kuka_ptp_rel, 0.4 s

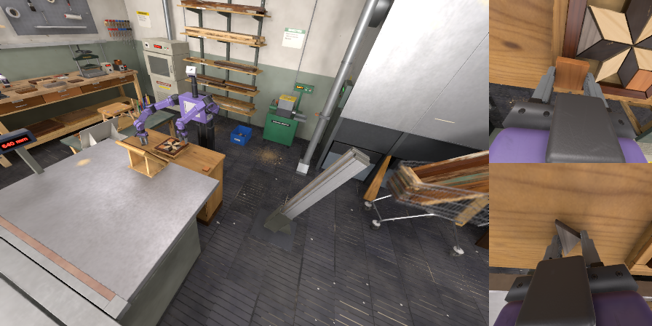R joints 68 43 109 76 39 108 -20, 590 -278 26, 0 0 -100, -28 96 0, 37. L joints 132 17 38 111 -40 -57 75, 443 99 81, 0 1 -100, -1 -100 -1, 53. Torso joints 740. Base. Camera 1637 1173 1115, -73 -24 -64, -39 92 10

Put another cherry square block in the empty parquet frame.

R: GRIP(27.1)
L: PTP_REL {A1 -1.04, A2 -3.37, A3 1.31, A4 -1.84, A5 1.26, A6 0.42, A7 1.47}
L: GRIP(43.2)
